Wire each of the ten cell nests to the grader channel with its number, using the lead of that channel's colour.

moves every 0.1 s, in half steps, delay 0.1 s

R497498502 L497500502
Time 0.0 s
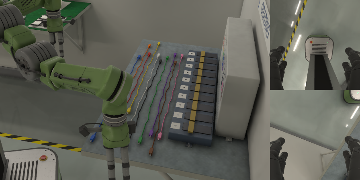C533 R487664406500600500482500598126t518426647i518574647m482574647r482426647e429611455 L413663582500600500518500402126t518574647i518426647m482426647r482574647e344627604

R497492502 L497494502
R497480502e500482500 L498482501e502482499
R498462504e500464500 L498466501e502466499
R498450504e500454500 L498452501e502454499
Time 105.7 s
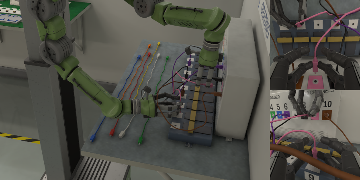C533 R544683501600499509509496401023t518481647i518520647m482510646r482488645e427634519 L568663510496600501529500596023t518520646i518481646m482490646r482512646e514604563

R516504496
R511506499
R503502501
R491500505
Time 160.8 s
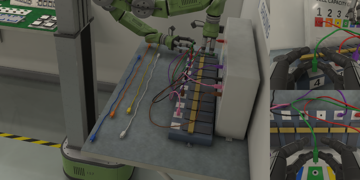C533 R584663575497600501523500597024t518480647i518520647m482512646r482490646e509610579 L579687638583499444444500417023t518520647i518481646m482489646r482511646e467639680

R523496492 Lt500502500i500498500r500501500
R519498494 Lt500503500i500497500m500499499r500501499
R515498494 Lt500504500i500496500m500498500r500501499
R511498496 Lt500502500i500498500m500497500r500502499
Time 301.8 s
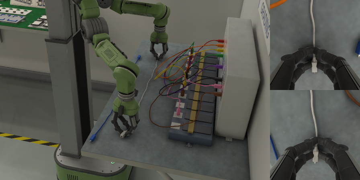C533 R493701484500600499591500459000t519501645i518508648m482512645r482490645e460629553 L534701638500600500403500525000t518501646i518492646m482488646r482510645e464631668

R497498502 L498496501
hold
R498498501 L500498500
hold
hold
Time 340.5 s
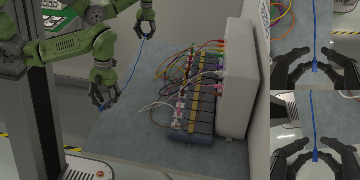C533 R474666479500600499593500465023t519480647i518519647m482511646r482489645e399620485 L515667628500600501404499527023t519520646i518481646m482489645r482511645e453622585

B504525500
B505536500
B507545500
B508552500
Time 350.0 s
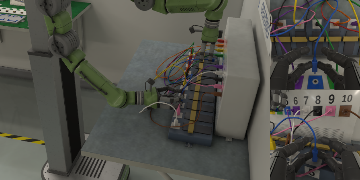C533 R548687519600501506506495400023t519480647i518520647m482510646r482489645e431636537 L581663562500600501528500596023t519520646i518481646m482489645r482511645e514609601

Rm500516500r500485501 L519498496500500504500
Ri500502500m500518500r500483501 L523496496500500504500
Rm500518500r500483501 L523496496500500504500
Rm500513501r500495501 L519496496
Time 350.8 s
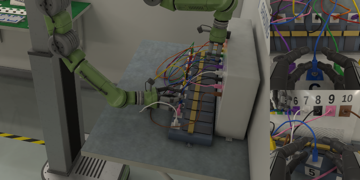C533 R548687519600501506506495400027t519479647i518522647m482530646r482476647e431636537 L588663561495600501528500596023t519520646i518481646m482489645r482511645e523603597

Rm500496500r500501500 L516498496
Rm500496500 L519496496
Rm500496500 L520496495
Rm500496500 L519496494
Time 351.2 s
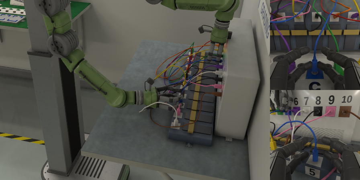C533 R547687519600501506506494400027t519479647i518522647m482526647r482478647e431636537 L589663561495600501528500596023t519520646i518481646m482489645r482511645e525601597

L518498495
hold
L510500497
L502498499
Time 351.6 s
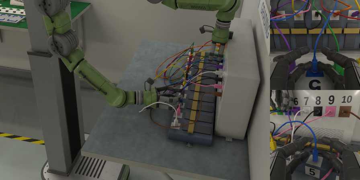C533 R547687519600501506506494400027t519479647i518522647m482522647r482478647e431636537 L590663560496600501528500596023t519520646i518481646m482489645r482511645e525600596

L494496501
hold
hold
L494496501
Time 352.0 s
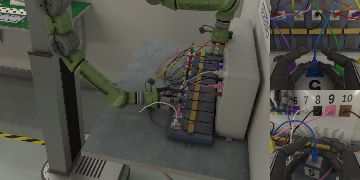C533 R548687518600502506506494400027t519479647i518522647m482522647r482478647e431636537 L590663560496600501528500596023t519520646i518481646m482489645r482511645e524601597

hold
hold
R488494500 Lm500542469r500458469
R475492500 Lm500517493r500483493
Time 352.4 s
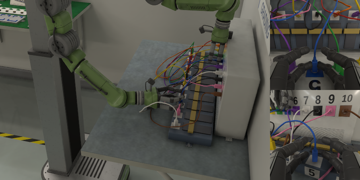C533 R548687518600501506506494400027t519479647i518522647m482522647r482478647e431636537 L590663560496600501528500596023t519520646i518481646m482489645r482511645e524602597

R461488499 Lm500500501r500500501
R455486498 Lt500502500i500498500m500499500r500501500
R456486491499502498500 L492490502t500503500i500497500m500499499r500501499
R462486482501502497500 L491480505t500503500i500497500m500499499r500501499
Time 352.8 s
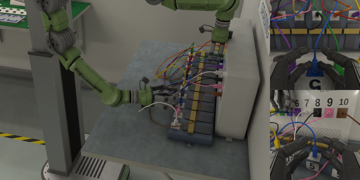C533 R541685518600502506506495400027t519479647i518522647m482522647r482478647e425634541 L589663560496600501528501596024t519520646i518480646m482487647r482514647e524601597

R472492470503504498500 L485468511m500498499
R482494460503506498500 L473462522t500499500i500501500m500496500r500503500
R488496454503506498500 L454462540i500501500m500493500r500507500
R490498455504504500500 L437468559m500494501
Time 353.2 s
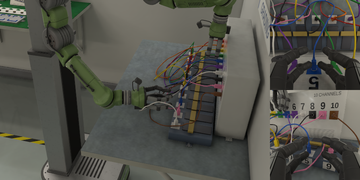C533 R535683512600500503503496400027t519479647i518522647m482522647r482478647e425633545 L586657563496600501528501596029t519523646i518478646m482485646r482515646e521602599

R493500460504506500500 L427474574r500505500
R498502469503506498500 L423476578i500499500m500497500
R501504481e509506492 L421476579m500498500e424498552
R501502490e505506497 L424476580m500499500e423488551
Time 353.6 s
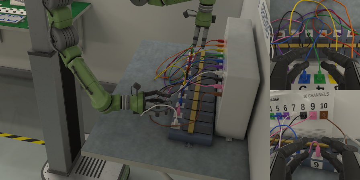C533 R534683503600499500500499400027t519479647i518522647m482522647r482478647e429634545 L571651576497600500528501596027t519522646i518479646m482479646r482521646e506607609

L426478577
Re502494496 L433480568e461494524
L450486549
L471494530
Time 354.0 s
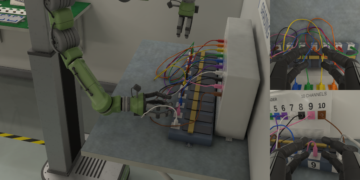C533 R534683502600499499499499400027t519479647i518522647m482522647r482478647e430634544 L556646592496600500528501596028t519522646i518478646m482478646r482522646e490606619

L486498512
L496498505
hold
hold
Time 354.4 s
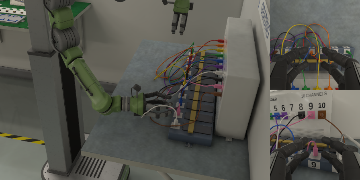C533 R534684502600499499499499400027t519479647i518522647m482522647r482478647e430634544 L552645596496600500528501596028t519522646i518478646m482478646r482522646e486606621

R505504501e500502500 Le496486500
R516508500
R525510500
R528512500501500502500
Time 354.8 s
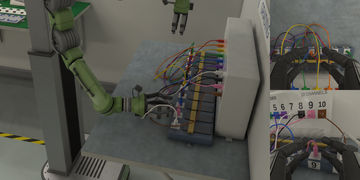C533 R536685502600499499499499400027t519479647i518522647m482522647r482478647e431635543 L552645596496600501528501596028t519522646i518478646m482478646r482522646e486605621

R525510500
R522504502
R514500501
R509498500
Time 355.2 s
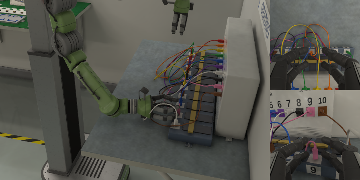C533 R542687502600500499499500400027t519479647i518522647m482522647r482478647e434636539 L552645596496600501528500596028t519522646i518478646m482478646r482522646e486605621

hold
hold
hold
Rt500506500i500495500m500495500r500505500
hold
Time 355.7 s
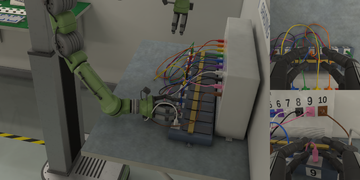C533 R543687501600500499499500400027t519479647i518522647m482522647r482478647e435636538 L552645596496600501528501596028t519522646i518478646m482478646r482522646e486605621

Rt500506500i500495500m500494500r500505500
Rt500506500i500494500m500494500r500505500
Rt500506500i500495500m500494500r500505500
Rt500506500i500494500m500494500r500506500
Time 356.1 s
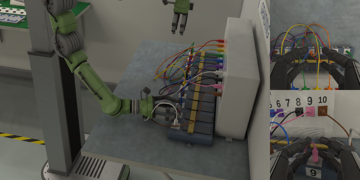C533 R543687501600500499499500400014t519486647i518516647m482515647r482484647e435636538 L552645596496600501528501596028t519522646i518478646m482478646r482522646e486605621

Rt500506500i500494500m500499500r500506500
Rt500506499i500494499m500500499r500501499
Ri500494500r500500499
Rt500505498i500494498m500491497r500509497
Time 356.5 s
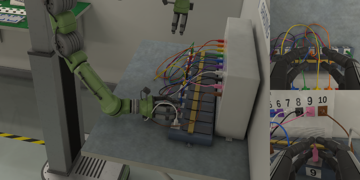C533 R543687501600500499499500400000t519494647i518509647m482514647r482487647e435636538 L552645596496600501528501596028t519522646i518478646m482478646r482522646e486605621

Rt499517491i500476487m500472487r500527487
Rt500512493i500483490m500480491r500520491
Rt500504498i500494497m500491497r500509497
Rt500501499i500498498m500494498r500506498
Rt500501499
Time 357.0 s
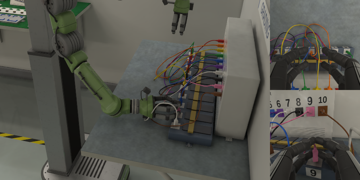C533 R543687501600500499499500400000t519496646i518508646m482513647r482488647e435636538 L552645596496600501528501596028t519522646i518478646m482478646r482522646e486605621

hold
Ri500497499
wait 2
Rt500484501i500512501m500484492r500516492
Rm500483492r500518491
hold
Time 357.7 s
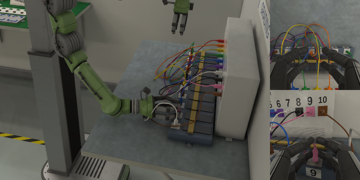C533 R543687501600500499499500400011t519487647i518513646m482512647r482488646e435636538 L552645596496600501528501596028t519522646i518478646m482478646r482522646e486605621

Rt500497500m500484492r500517492
Ri500501500
hold
hold
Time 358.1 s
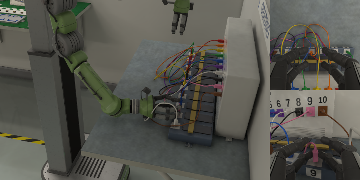C533 R543687502600500499499500400024t519480647i518520647m482513646r482489646e435636538 L552645596496600501528501596028t519522646i518478646m482478646r482522646e486605621

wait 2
R497502502499502503500
R497506502496502505500
R494510501496500505500
R494514501
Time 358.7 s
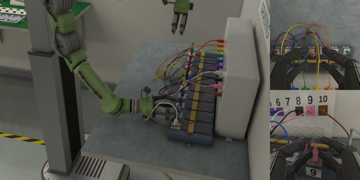C533 R543687502600502499499498400024t519480647i518520647m482513646r482489646e434636538 L552645596496600501528501596028t519522646i518478646m482478646r482522646e486605621

R496514500
hold
R498510501
R498508501
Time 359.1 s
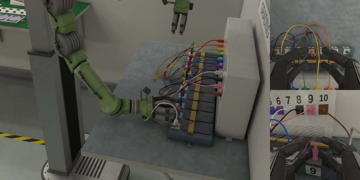C533 R543688502600502499499497400024t519480647i518520647m482512646r482489646e435636538 L552645596496600501528501596028t519522646i518478646m482478646r482522646e486605621

R498500501
R498492501501500497500
R500492500
hold
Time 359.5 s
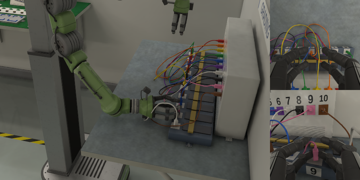C533 R543688502600501499499498400024t519480647i518520647m482513646r482489646e434636538 L552645596496600501528501596028t519522646i518478646m482478646r482522646e486605621

hold
hold
hold
hold
R497492499
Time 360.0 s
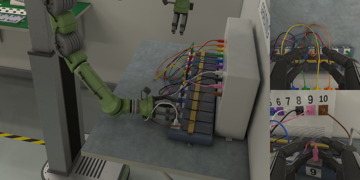C533 R543687502600501499499498400024t519480647i518520647m482513646r482489646e434636538 L552645596496600501528501596028t519522646i518478646m482478646r482522646e486605621

R497490499
hold
hold
R498494501
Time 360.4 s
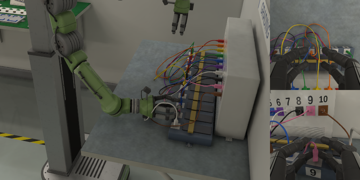C533 R543687502600501499499498400024t519480647i518520647m482513646r482489646e434636539 L552645596496600501528500596028t519522646i518478646m482478646r482522646e486605621

hold
R498496501497500502500
R497496502493498504500
R497498499495490503500
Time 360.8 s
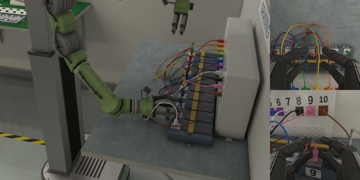C533 R543687502600502499499497400024t519480647i518520647m482513646r482489646e434636539 L552645596496600501528500596028t519522646i518478646m482478646r482522646e486605621

R496498498498480501500
R496500498498476501500
R496500498498478501500
R497502499500494500500
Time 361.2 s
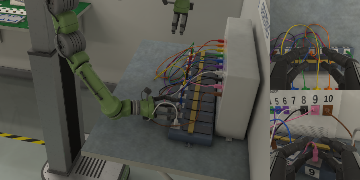C533 R543687502599503511511495401024t519480647i518520647m482512646r482488646e438636536 L552645596496600501528501596028t519522646i518478646m482478646r482522646e486605621

R498502504501514502500
R497502506501524502500
R495504507500524500500
R494508506500514500500
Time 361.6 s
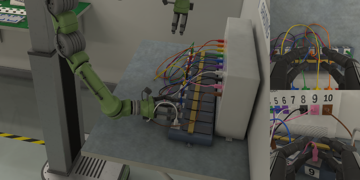C533 R543687501600504506506495400024t519480647i518520647m482512645r482488646e436636538 L552645596496600501528500596028t519522646i518478646m482478646r482522646e486605621

R494512501499506503500
R496512500
R497512502
R498510501
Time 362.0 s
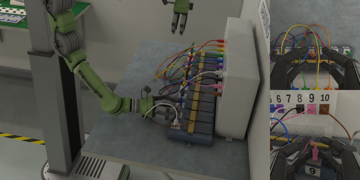C533 R543687502600504499499494400024t519480647i518520647m482512646r482488646e434636539 L552645596496600501528501596028t519522646i518478646m482478646r482522646e486605621

R498508501
R498500501502500499500
R500490500501500497500
R500490500
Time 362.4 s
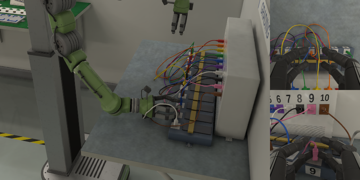C533 R543687502600503498499495400024t519480647i518520647m482512646r482488646e434636539 L552645596496600501528501596028t519522646i518478646m482478646r482522646e486605621

hold
hold
hold
hold
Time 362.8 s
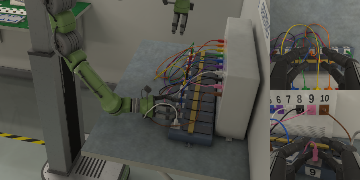C533 R543687502600503499499495400024t519480647i518520647m482512646r482488646e433636539 L552645596496600501528500596028t519522646i518478646m482478646r482522646e486605621

hold
L497500502
R498494501
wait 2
Rt500506500i500494500m500502501r500499501
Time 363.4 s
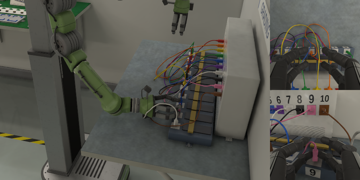C533 R543687502600503499499495400024t519480647i518520647m482512646r482488646e433636539 L552645596496600501528500596028t519522646i518478646m482478646r482522646e485605621

hold
Rt500506500i500494500
R497502502t500506499i500494499r500501499
R497496502t500506500i500494500
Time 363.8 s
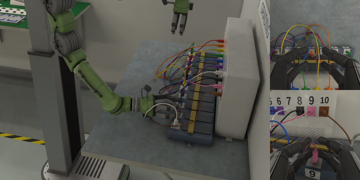C533 R543686502600503499499494400011t519487647i518514647m482514647r482486647e433636539 L552645596496600501528501596028t519522646i518478646m482478646r482522646e485605621

R498488501t500505500i500494500
R498482501t500504500i500495500
R498480501t500501500i500498500m500499500
R497480502t500510495i500485492m500484493r500516493
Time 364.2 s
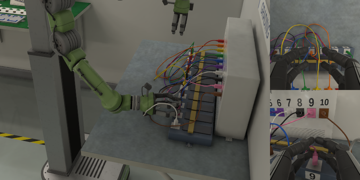C533 R544683502600503499499495400000t519493647i518508647m482514647r482487647e432635540 L552645596496600501528501596028t519522646i518478646m482478646r482522646e486605621

R497482502t500524485i500466477m500464479r500535479
R498482501t500528481i500461470m500462474r500538474
R500480500t500526483i500464473m500469478r500532478
Ri500463472m500468478r500532477
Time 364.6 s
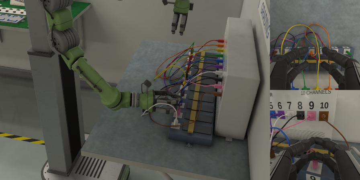C533 R543681502600504499499495400000t519496645i518505645m482505643r482496643e430635541 L552645596496600501528500596028t519522646i518478646m482478646r482522646e486605621

Rt500526483i500462471m500468477r500533476
Rt500527482i500461470m500467476r500534475 L495498503
R498490501t500501501i500497501m500507503r500494503
Rt499501502
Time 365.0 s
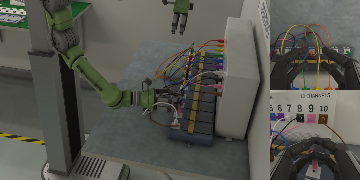C533 R544678502600503499499494400000t519496645i518505645m482505643r482495644e430634542 L552645596496600501528500596028t519522646i518478646m482478646r482522646e485605621

Rm500506503
R498504501t500506500i500494500
R498506501t500514493i500480490m500484493r500516493 L502500499
R497506502t500529480i500459469m500462475r500538475
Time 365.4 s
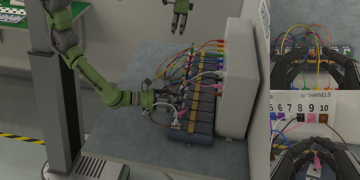C533 R543679502600503499499495400000t518495648i518507649m482511646r482491646e430634542 L552645596496600501528501596028t519522646i518478646m482478646r482522646e486605621

R497504502t500521487i500470480m500475486r500526486
Rt500518489i500473482m500479488r500521488
Rt500510493i500483489m500488494r500512494
Rt500503497i500493496m500498499r500502499
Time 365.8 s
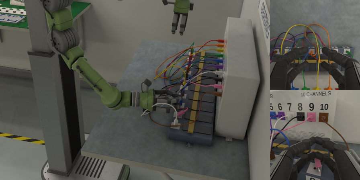C533 R543680502600503499499495400000t518496647i518506647m482506644r482496644e430634541 L552645596496600501528501596028t519522646i518478646m482478646r482522646e486605621

Rt500483500i500513500m500499500r500501500
Ri500514500r500502499
Ri500514500m500497499r500503499
Rt500496500i500507500
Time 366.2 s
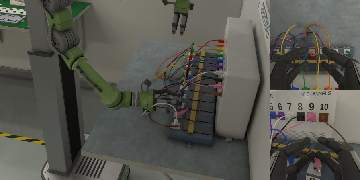C533 R543680502600503499499495400019t518481646i518516647m482508645r482494645e430634541 L552645596496600501528501596028t519522646i518478646m482478646r482522646e486605621

Rm500496499 L497498499
Rt500501500
Rr500504499
Ri500499500
hold
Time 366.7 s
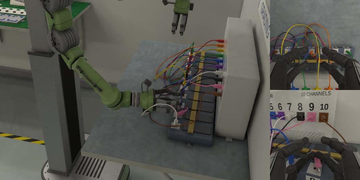C533 R543680502600503499499495400024t518480646i518520647m482507646r482494646e430634541 L552645595496600501528501596028t519522646i518478646m482478646r482522646e486605621

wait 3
R498496501
R498494501
hold
hold
R502498499499494507500t500502500i500499500m500507500r500493500
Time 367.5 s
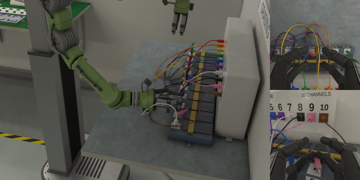C533 R543679502600503499499495400024t518480646i518519647m482507646r482494646e430634542 L552645595496600501528501596028t519522646i518478646m482478646r482522646e486605621

R505498497499488514500t500499500i500501500m500513501r500485501
R509496495498486522500t500499500
R509498495497486527500
R510496497496484530500
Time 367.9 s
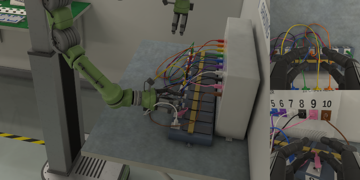C533 R545679502599512505506494400024t518480646i518520647m482517646r482483646e431633541 L552645595496600501528501596028t519522646i518478646m482478646r482522646e486605621

R510498494495484532500
R510498494495486535500
R509498495496488537500
R507498496494490538500
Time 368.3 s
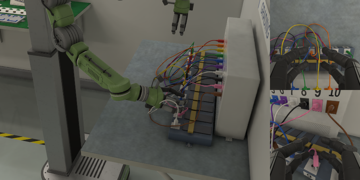C533 R547680501592535515519494402025t518480646i518520647m482520647r482480647e435630539 L552645595496600501528501596028t519522646i518478646m482478646r482522646e486605621

R505498497494492538500
R504498500494496538500
R503498501494500538500
R500498500495502535500
